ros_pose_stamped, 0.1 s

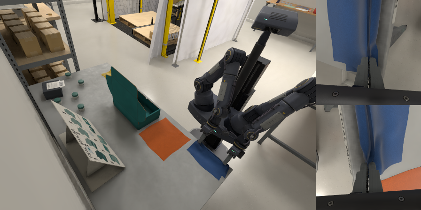R 376 60 30, 43 0 -90, 90 0 43, 2. L 376 242 30, 43 0 -90, -90 1 -43, 2. Base. Camera 1037 265 885, -53 -49 -69, -74 67 10
right_pose: {position: {x: 0.3759, y: 0.0602, z: 0.0297}, orientation: {x: 0.689, y: 0.689, z: 0.156, w: 0.158}}
right_gripper: {position: 0.0017}
left_pose: {position: {x: 0.3759, y: 0.2417, z: 0.0298}, orientation: {x: -0.688, y: 0.692, z: -0.155, w: 0.156}}
left_gripper: {position: 0.0017}
base: {forward: 0.0000, left: 0.0000, turn_left: 0.000}

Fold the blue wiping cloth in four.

right_pose: {position: {x: 0.3658, y: 0.0600, z: 0.0263}, orientation: {x: 0.693, y: 0.692, z: 0.144, w: 0.143}}
right_gripper: {position: 0.0000}
left_pose: {position: {x: 0.3658, y: 0.2414, z: 0.0262}, orientation: {x: -0.690, y: 0.695, z: -0.140, w: 0.143}}
left_gripper: {position: 0.0000}
base: {forward: 0.0000, left: 0.0001, turn_left: 0.000}
